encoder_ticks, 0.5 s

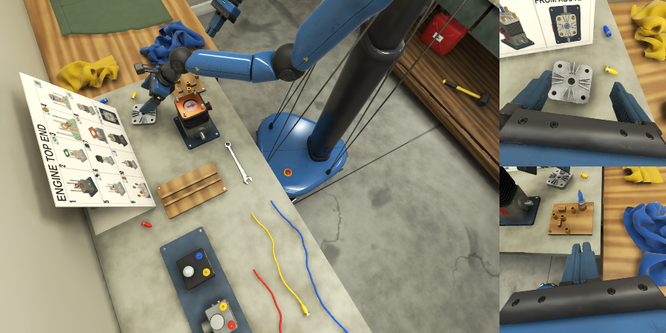R joints 8 -19 116 37 -61 129, 452 -148 128, 62 44 -64, 58 -82 0, 4. L joints -15 19 66 -17 -44 -155, 687 97 75, 70 2 -72, 3 -100 0, 94. Torso joints 824. Base. Camera 398 713 853, -6 -39 -92, -100 8 3
2134,1828,3364,2464,1354,3518,4,1875,2266,2802,1855,1552,280,94,824,0,0,2048

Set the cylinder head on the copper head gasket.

2134,1828,3365,2464,1354,3518,7,1906,2279,2736,1877,1612,246,94,824,0,0,2048
